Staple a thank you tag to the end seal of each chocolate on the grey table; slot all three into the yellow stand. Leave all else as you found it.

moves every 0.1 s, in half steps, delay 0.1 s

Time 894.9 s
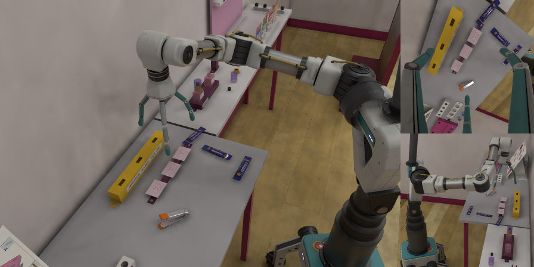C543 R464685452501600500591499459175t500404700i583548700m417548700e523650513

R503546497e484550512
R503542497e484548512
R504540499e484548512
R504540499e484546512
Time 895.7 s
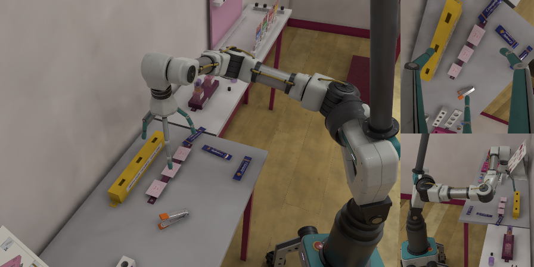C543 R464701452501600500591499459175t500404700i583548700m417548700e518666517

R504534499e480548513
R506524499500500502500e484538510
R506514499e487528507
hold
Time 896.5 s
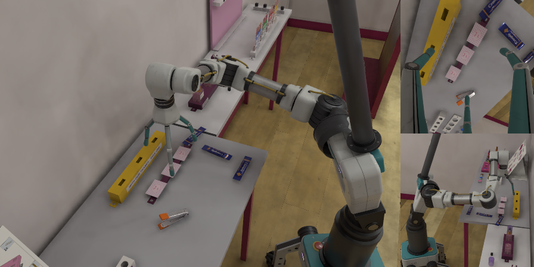C543 R465708452500600500591500459175t500404700i583548700m417548700e514675520

hold
R502500500
R502508500t500506500i495497500m505497500e504502507
R504520501t500512500i490494500m510494500e507500513
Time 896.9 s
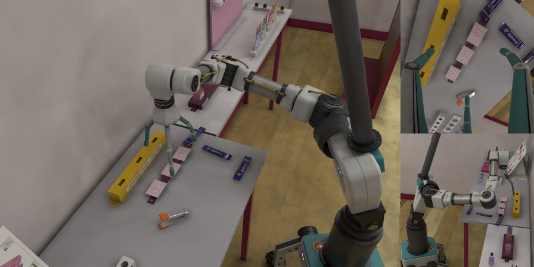C543 R465709452500600500591500459175t500404700i583548700m417548700e514675520

R505540505t500512500i490494500m510494500e513496524
R506556507t500511500i491495500m509495500e519492529
R506566509t500511500i490495500m510495500e521492532
R506566507t500511500i490495500m510495500e518496527
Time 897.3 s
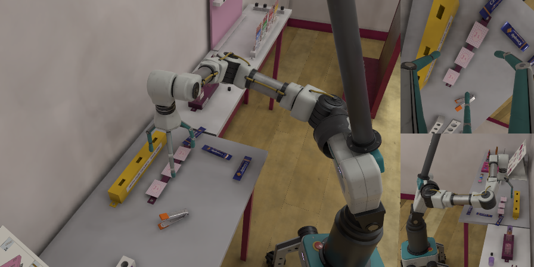C543 R465716454500600500591500459148t500420700i570540700m430540700e516673523

R505552503t500511500i491495500m509495500e513502520
R502534502t500511500i491494500m509494500
R504516499t500511500i491494500m509494500
Rt500511500i490494500m510494500
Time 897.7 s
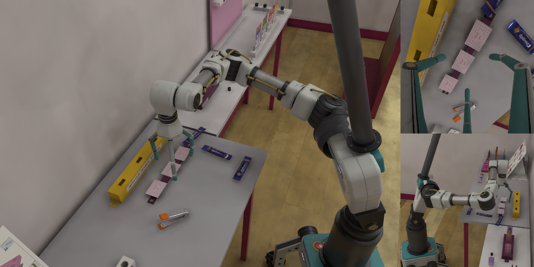C543 R466725455500600500591500459119t500435700i558533700m442533700e518673527

Rt500511500i490494500m510494500
Rt500504500i494497500m506497500
Rt500519498i476486497m524486497
Rt500502500i498499500m502499500
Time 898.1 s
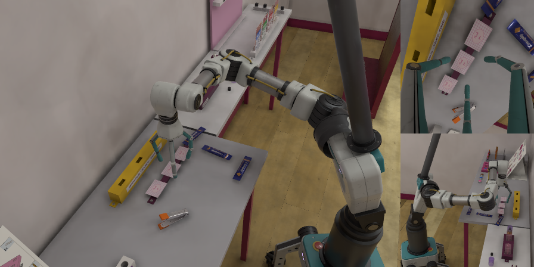C543 R466726455500600500591500459095t500446700i547527700m453527700e519673527

hold
hold
R500498500
hold
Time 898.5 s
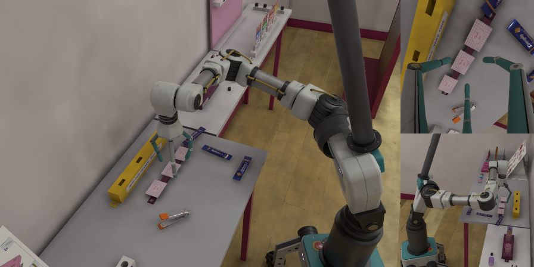C543 R466726455500600500591500459090t500448700i545526700m455526700e519673527

hold
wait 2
R502502498
R502508498
R503518497
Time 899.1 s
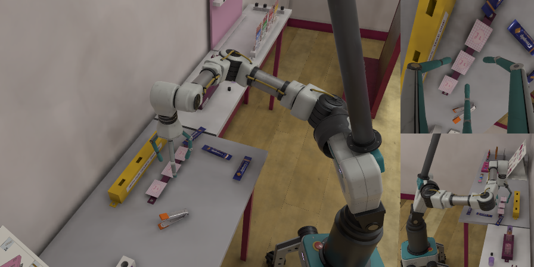C543 R466726455500600500591500459091t500448700i545526700m455526700e519673527

R503526497
R502532498
R502532498
R502526498
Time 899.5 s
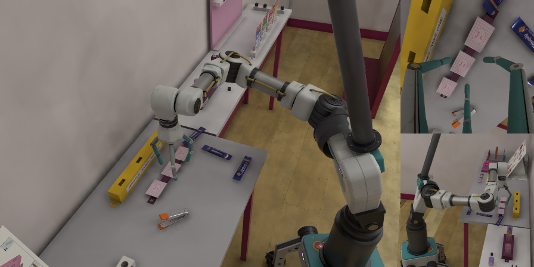C543 R466730455500600500591500459091t500448700i545526700m455526700e518675528

R502518498
R502508498
hold
hold
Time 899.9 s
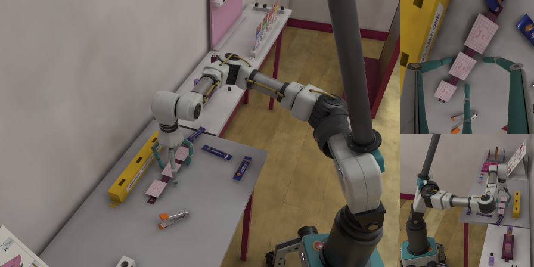C543 R466734455500600500591500459091t500448700i545526700m455526700e518678528

hold
Rt500507500i491495500m509495500
hold
Ri491495500m509495500
Ri493496500m507496500
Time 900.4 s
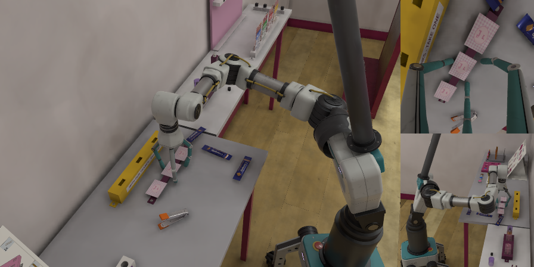C543 R466734454500600500591500459075t500454700i537522700m462522700e518678528

Ri493496500m507496500
Ri493496500m507496500
Ri493496500m507496500
hold
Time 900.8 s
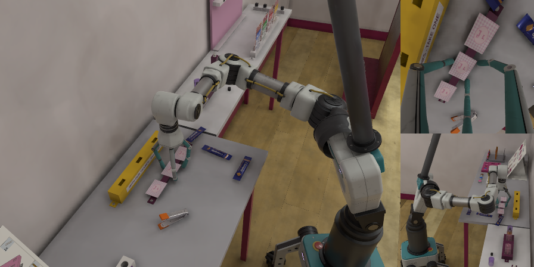C543 R466734454500600500591500459062t500455700i529517700m471517700e518678528

hold
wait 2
R502494498
R500486492500502500500
R493476479500506500500
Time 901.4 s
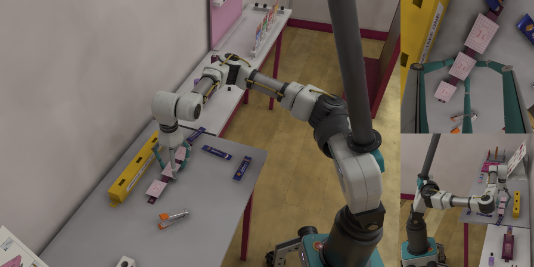C543 R466734454500600500591500459057t500455700i526515700m474515700e518678528

R487466462500510500500
R476458438500516500500e468474439
R467452415500522500500e459470417
R459452398500526500500e455466397
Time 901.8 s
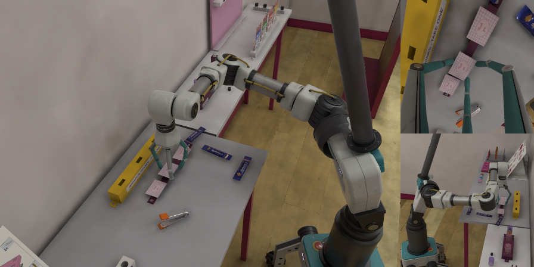C543 R463730449500600500589500455057t500455700i526515700m474515700e515675523

R455454389500528502500e456470387
R454458383500528502500e461472378
R455464381500530502500e468476374
R455472379500530502500e472482365
